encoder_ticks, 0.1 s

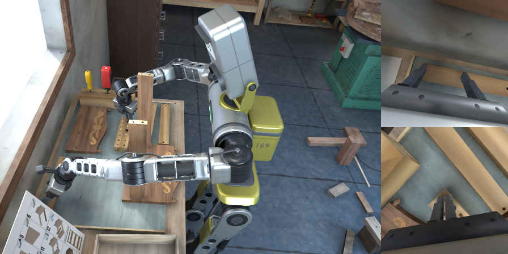R joints 47 54 -62 82 -120 91 -33, 435 -394 54, -13 -20 -97, -85 53 0, 6. L joints 80 2 -126 37 -99 33 -125, 689 92 74, 59 -1 -81, -2 -100 0, 84. Torso joints 466. Base. Camera 282 883 1166, -9 -74 -67, -99 2 11
2587,2658,1348,2984,679,3084,1672,6,2960,2069,614,2474,919,2428,628,84,466,0,0,2048

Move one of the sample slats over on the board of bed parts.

2596,2666,1352,2998,686,3100,1674,0,2935,2056,619,2436,926,2419,606,84,466,0,0,2048
